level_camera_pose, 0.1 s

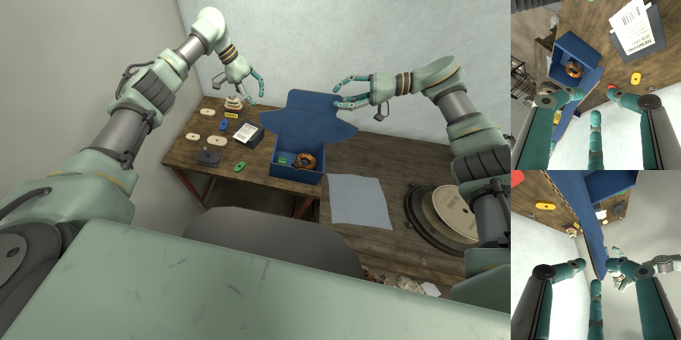R 280 358 513, -84 46 29, -54 -67 -51, 34, tips 0 -25 146, 22 13 147, -22 13 147. L -6 404 576, 49 87 -10, -67 45 59, 38, tips 0 28 147, 24 -14 146, -23 -14 147. Base. Camera 690, 0 85 53, 100 0 0
R570590378416546529446433449034t500500500i500500500m500500500 L499601394549587490433545559038t500500500i500500500m500500500 B500500500

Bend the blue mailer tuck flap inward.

R570590378416546529446433449035 L498602396548587488439543567038i500499500
